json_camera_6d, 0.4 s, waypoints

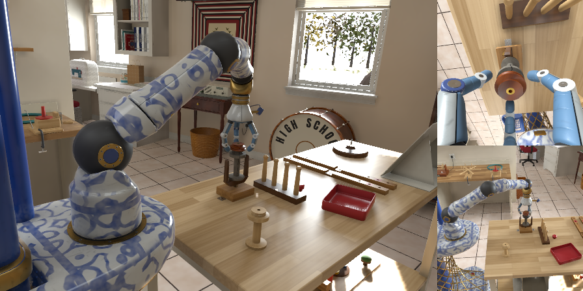R 67 1 1169, -4 96 29, 8 29 -95, 69, tips 0 -43 146, 36 21 146, -37 21 146. Base. Camera 518, 4 -96 -29
{"arm": {"position": [0.067, 0.001, 1.169], "rotation": [0.996, 0.011, 0.087, 0.080, 0.293, -0.953], "gripper": 0.069, "thumb": [0.000, -0.043, 0.146], "index": [0.036, 0.021, 0.146], "middle": [-0.037, 0.021, 0.146]}, "base": [0.000, 0.000, 0.000]}

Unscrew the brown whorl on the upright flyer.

{"arm": {"position": [0.068, 0.000, 1.169], "rotation": [0.995, 0.009, 0.096, 0.089, 0.293, -0.952], "gripper": 0.058, "thumb": [0.000, -0.035, 0.146], "index": [0.029, 0.017, 0.146], "middle": [-0.030, 0.017, 0.146]}, "base": [0.000, 0.000, 0.000]}
